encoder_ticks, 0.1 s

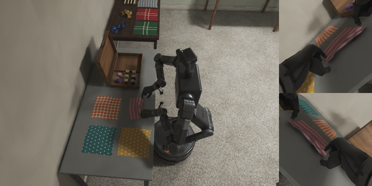R joints 53 45 -95 140 -5 -83 83, 336 -84 845, 26 6 -96, 93 27 27, 21, tips 15 22 125, 15 72 125, 6 44 74, -10 41 66, -21 39 60. L joints 12 47 -53 142 -7 -74 57, 334 126 842, 26 -6 -96, -94 22 -27, 21, tips 15 -22 125, 15 -72 126, 7 -44 74, -10 -40 66, -22 -39 60. Torso joints 293. Base. Camera 285 1045 2336, 6 -62 -78, -100 -7 -2
2650,2561,965,3639,1988,1105,2990,21,15,22,125,15,72,125,6,44,74,-10,41,66,-21,39,60,2190,2577,1449,3664,1964,1203,2698,21,15,-22,125,15,-72,126,7,-44,74,-10,-40,66,-22,-39,60,293,0,0,2048

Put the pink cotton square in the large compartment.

2708,2572,978,3647,2090,1133,2958,22,15,21,125,15,72,125,6,44,74,-10,40,66,-21,39,60,2244,2598,1464,3680,2063,1169,2678,21,15,-22,125,15,-72,126,6,-44,74,-10,-40,66,-21,-39,60,294,0,0,2048
